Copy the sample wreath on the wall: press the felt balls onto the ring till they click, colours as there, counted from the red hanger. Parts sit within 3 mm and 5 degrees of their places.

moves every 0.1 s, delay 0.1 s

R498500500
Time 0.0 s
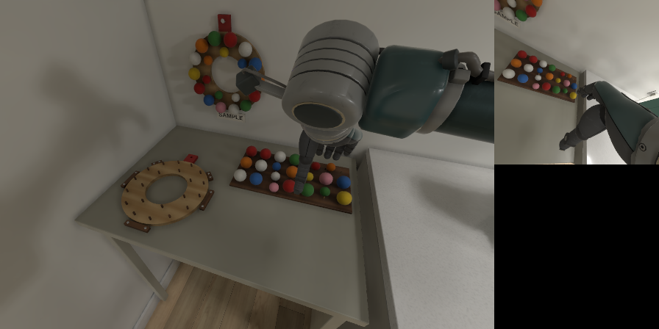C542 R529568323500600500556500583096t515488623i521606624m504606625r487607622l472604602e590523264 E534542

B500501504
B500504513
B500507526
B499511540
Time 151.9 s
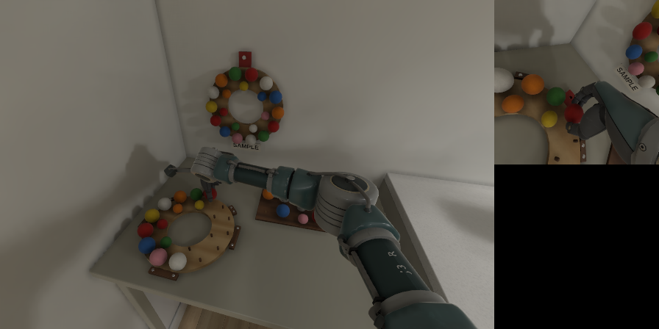C535 R467628384500600500487500599037t515519624i524571625m506572626r490543556l478542551e545572320 E493536

R499512499t503533489i498484496m499484494r500500501
R499511499t503533489i498483496m500483494r500501500
R499513499t503537487i498482495m500482493r500501499l500501499
Rt504540484i498480494m500480492
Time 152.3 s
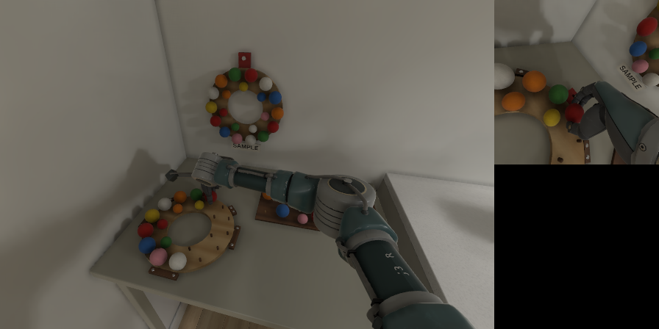C535 R467631385499600501486499599035t515521624i524570625m505571625r490543557l478541552e544574320 E493536

R500509499
R500503499t504537486i498482494m500482493
R500499499t503534488i498483495m500483494
R499496499t503532489i498484495m500484494
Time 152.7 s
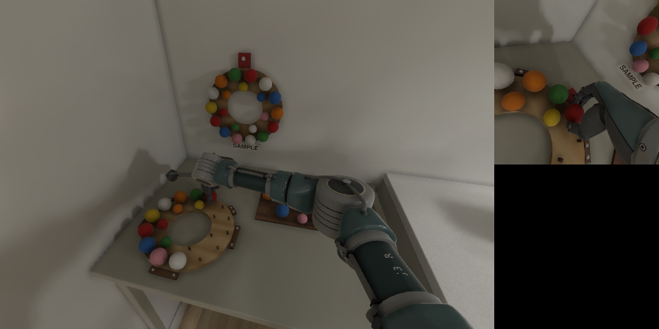C535 R467631385499600500487500599034t515521624i524570625m506571625r490543556l478542551e544574321 E493536

R499495498t502529491i498486496m500486495
R499495498t502527493i498488497m500487496
Rt502525493m500488496
Rt502524494i498489497
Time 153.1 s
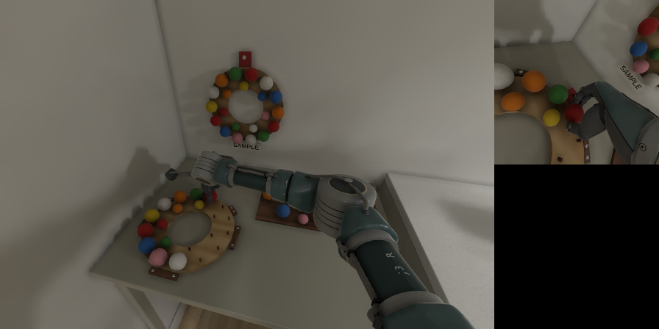C535 R467631384500600500487500599035t515521624i525570625m506571625r490543556l478542551e545573319 E493536

Rt502522494m500489496
Rt502523494m500488496
hold
R499500499t501510498i499495499m500495498
R499502499t500499500i500501500m499500500
Rt500499500m500501500
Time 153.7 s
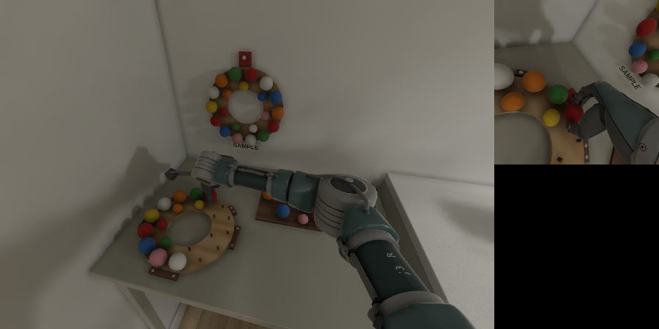C535 R467630384500600500487500599036t516520624i524570625m506571625r490543556l478542551e545573319 E493536

Rt500499500i500502500m500502500
Rt500499500i500502500m500502500
Rt500497500i500504500m500504500
R500494499t500494500i500507500m500507500r500498503l501498502
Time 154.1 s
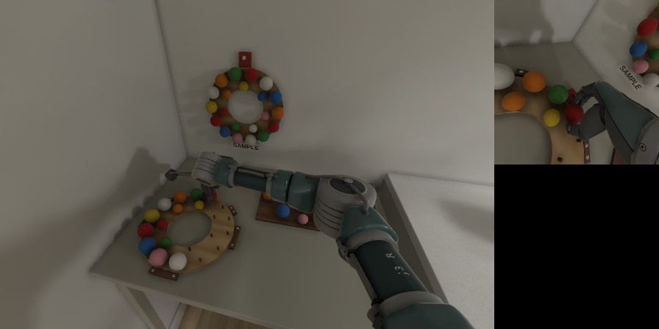C535 R467631384500600500486500599041t515518624i524573625m506574626r490543556l478542551e544574320 E493536

R500487499r500497504l500499503
R503477499t500497500r500498506l501498506e503487502
R508469498l500499504e508483502
R519470499i499501500e519483500
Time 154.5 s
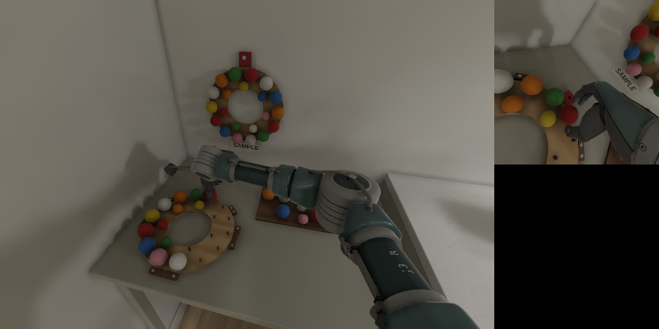C535 R468625384500600500487500599053t515513624i524580625m506581626r490540562l479540556e545571320 E493536

R529478499t500501500r500500502l500500502
R541488500r500500502
R548494500r500500502
R553497500r500500502l501500501
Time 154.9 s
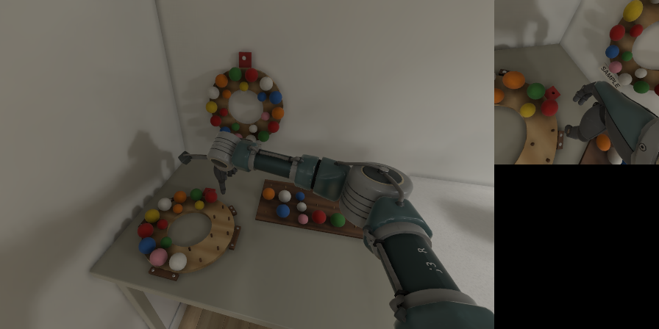C535 R481617385500600500487500599053t515513624i523580625m506581626r490540564l478540558e556566319 E493536

R553499499e542500487
R553499500l500500501e542498484
R553499500e539498483
R554500500e539499480
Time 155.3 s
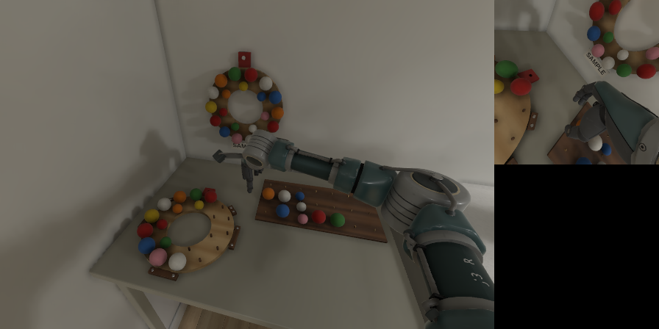C535 R502616386500600500486500599052t515513624i523580625m506581626r490540566l479539559e573566314 E493536

R554500500
R550501500
R542503500
R531508500
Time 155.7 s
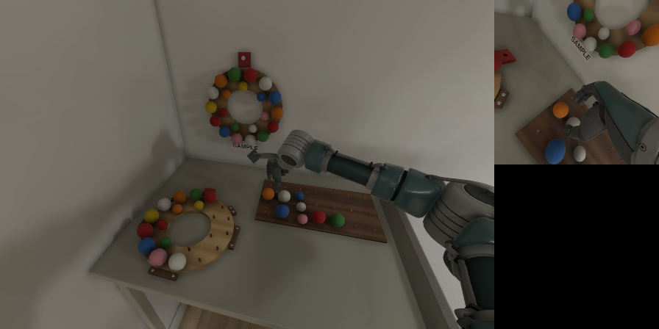C535 R523617386500600500486500599052t515513624i523580625m506581626r490540566l478539559e588566306 E493536

R521512500
R512511499
hold
hold
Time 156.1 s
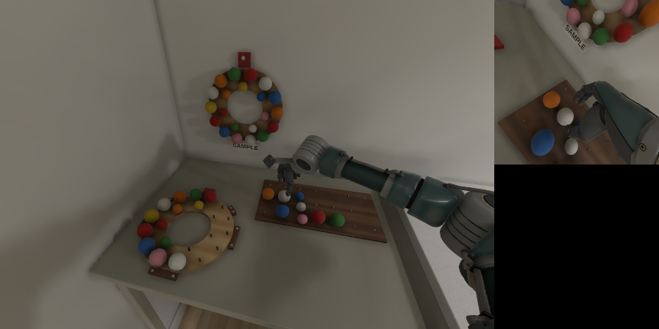C535 R531621386500600500486500599052t515513624i523580625m506581626r490540566l478539559e593568302 E493536

hold
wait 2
R499511499
R499522500
R500526499e497507502
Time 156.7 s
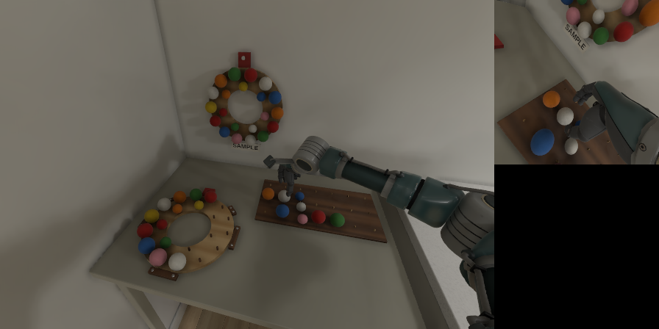C535 R531622387500600500487500599052t515513624i523580625m506581626r490540566l478539559e593568302 E493536

R500519500e498505501
R500512499
R499507499t500503500i500497500m500497500
R499503499t500505500i500495500m500494500
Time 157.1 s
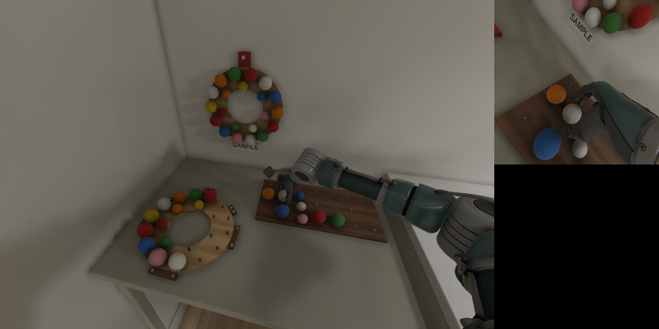C535 R532631387500600500486500599052t515513624i523580625m506581626r490540566l478539559e593571302 E493536

R499501499
Rt500504500i500495500m500494500
Rt500504500i500495500m500495500
hold
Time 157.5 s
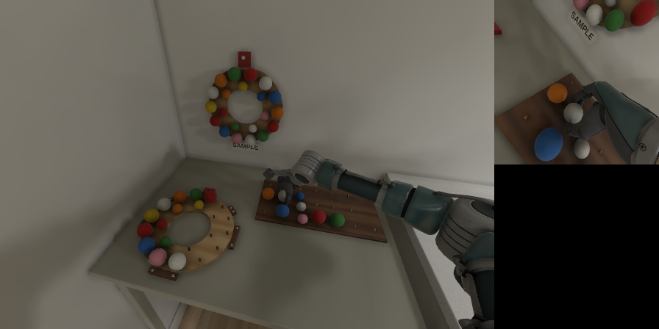C535 R532632387500600500487500599042t515518624i523575625m506574626r490540566l478539559e592571302 E493536

R499498498t500502500i500499500m500498499
R499492498t500509498i500497499m500496498r500500498l501500499
R498484498t501515497i499494499m500493498r500500497l501500497
R494471498500501500500t501516496i499492498m500492497r500500497
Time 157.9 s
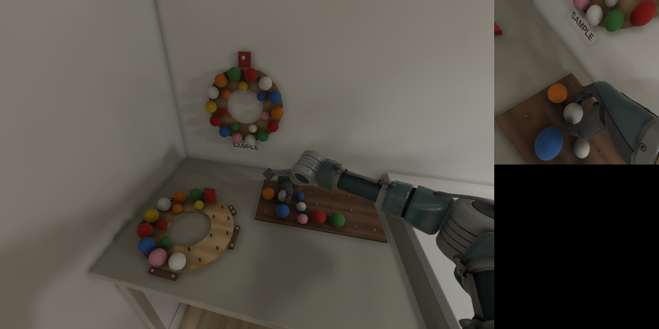C535 R532631386500600500486500599038t515520624i524573625m506572625r490540566l479539559e593571302 E493536

R488464497500502500500t501516497i499491499m500490498r500500497l501500497
R476468495500503500500t501516497r500500497
R466479492500505500500r500500497l500500498e482492514
R455490490500506499500i499492498r500500497l500500498e476495517
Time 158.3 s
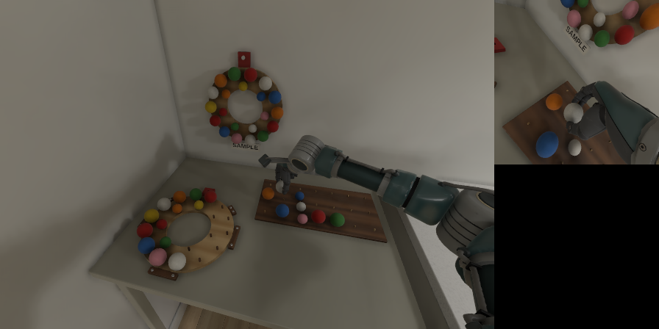C535 R527619386500600500489500599036t515521624i524572626m506571626r490540562l479540555e591567304 E493536

R448495489500507499500t501514497i499493498m500493497l500500498e469497520
R444499488500506500500t501511498i499495499m500494498r500501497l500501498e464500521
R444498488500506500500t501510498m500495498l500501498
R445500488500506500500t501513498m500494498
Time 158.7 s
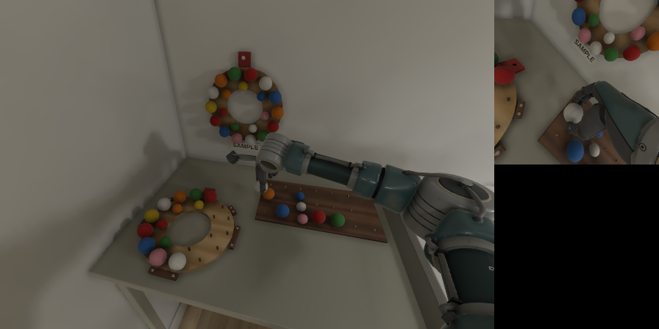C535 R508616382500600500498500600036t515520624i524572625m506571625r490540558l479540553e579566311 E493536

R446500488500507500500t501514498i500494499r499501499l500501499
R451502489500507500500t501515497i499493498m500493498
R459503491500506500500r500502499
R470507493500505500500t500513497e472502506
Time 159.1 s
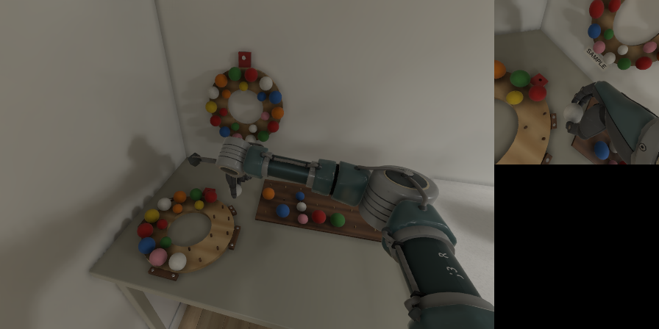C535 R487617377500600500507500600036t516521624i524572625m506571625r490541557l478541551e563567318 E493536

R480509495500504500500
R490506497t501515497m500492498
Rt501517497i499492499
hold
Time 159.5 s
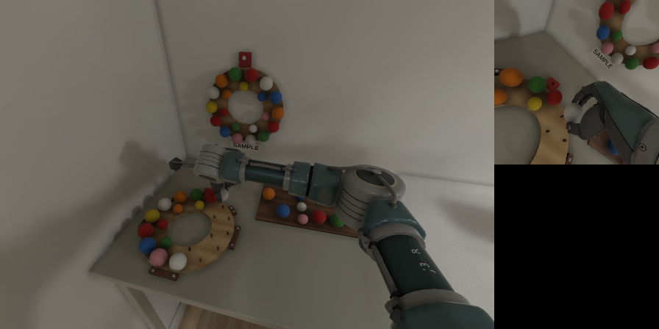C535 R478620375500600500513500599036t515520624i523572625m506571625r490543556l478541551e554568319 E493536

hold
Rt501515497
R499500499t501513498i499494499m500493498
Rt501511498m500494498
R499500499t501509498i500495499m500495498
Rt501508499i500496499m500495499
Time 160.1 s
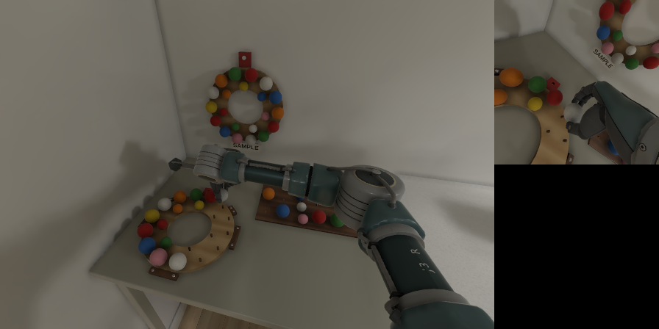C535 R478620375500600500512500599036t515520624i523572625m506571626r490543556l478541551e554568319 E493536

Rm500496499
Rt501513498i499494499m500494499
Rt501514497m500493498
Rt501515497i499493499m500492498
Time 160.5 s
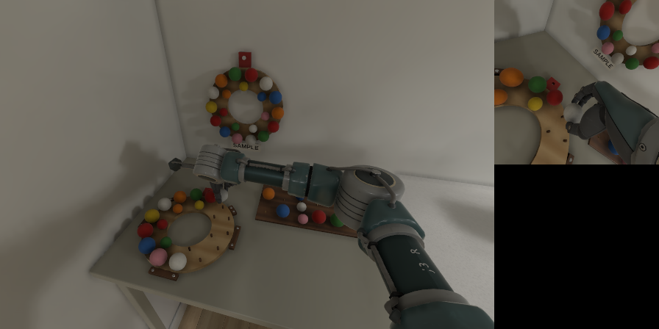C535 R478620376500600500512500599037t516520624i524572625m506571626r490543556l478541551e554568319 E493536

R499504499t501513498m500493498
R499513500t500511498i499494499
R500519501t500510498m500494498
R500518500t500509499i499495499m500495499
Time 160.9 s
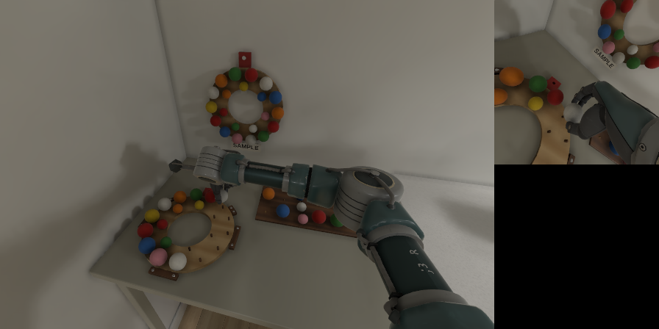C535 R478622376500600500512500599036t516520624i524572625m506571626r490543556l478541551e553569319 E493536

R500514499t501508499i499496499m500496499
R499512498r499500501
R499512499t502519496i499491498m500491497r499499502l500499502
R499512499t503534489i498484496m500484494
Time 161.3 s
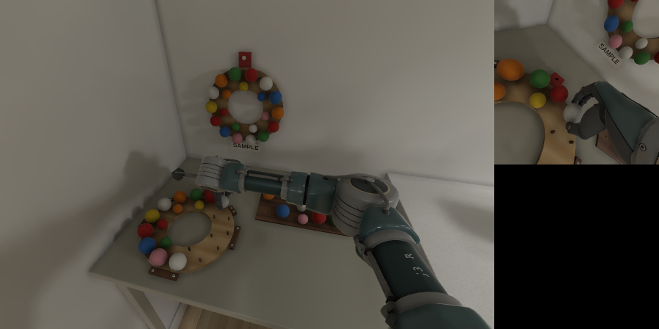C535 R478629376500600500512500599037t516520625i523572625m506571626r490543556l478541551e553573319 E493536

R499511499t505546480i498477492m499477490l500500501
R500512499t505544481i498478493m499478491r500501499l501501499
R500514499
Rt504541484i497479494m500479492r500501498
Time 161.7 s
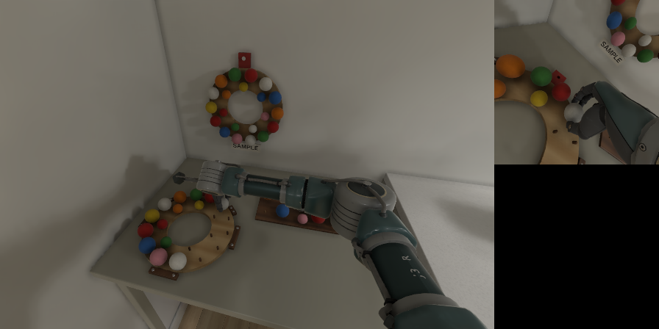C535 R478631377499600501512500599034t515522624i524570625m505570625r489542558l478541553e552575320 E493536

R500510500t504538486i497481495m500481493l500500499
R500504499t503534489i497483496m501483494e499497501
R500500499t503530491i498486496m501485495
R500497499t502526493i499487497m500487496
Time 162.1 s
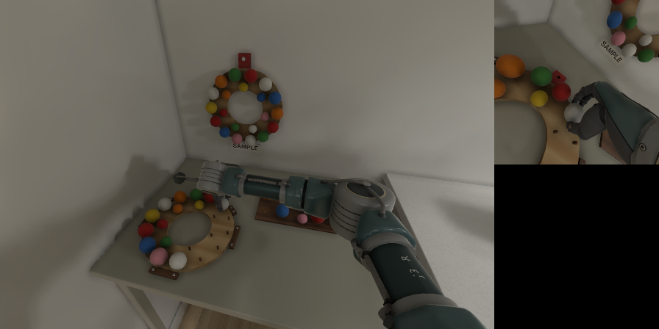C535 R478631377499600500512500599034t515521624i524570625m505570625r490543556l478542551e552574320 E493536

R499496499t502524494i499489497m500488496
R499496498t501522495i499490498m500489497
Rt501521495i498491498m500490497
Rt502523494i498490498m500489496
